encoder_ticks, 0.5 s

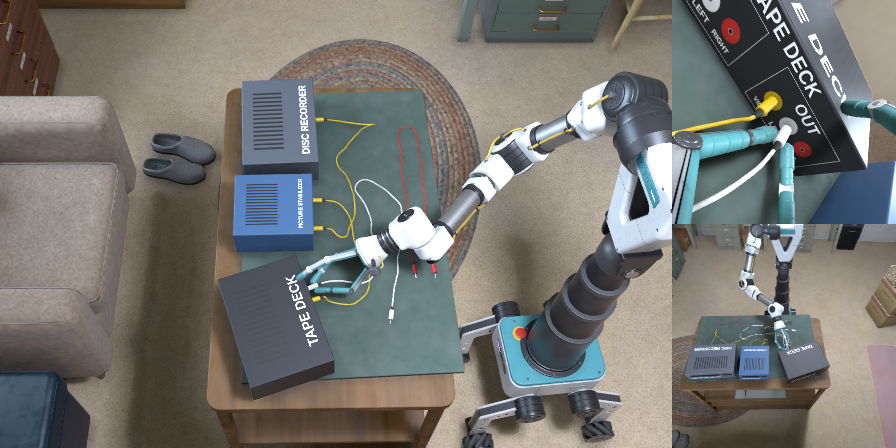R joints 22 21 -49 90 -11 -43 110, 722 -59 57, 84 20 -51, 45 -78 43, 49, tips 0 -15 198, 59 35 199, -6 6 198. Torso joints 435. Base. Camera 795 769 1785, -7 -50 -86, -99 10 2
2303,2290,1491,3077,1920,1562,3302,49,0,-15,198,59,35,199,-6,6,198,435,0,0,2048

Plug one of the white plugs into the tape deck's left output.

2307,2285,1490,3074,1920,1558,3300,48,0,-14,197,57,33,199,-8,7,198,435,0,0,2048
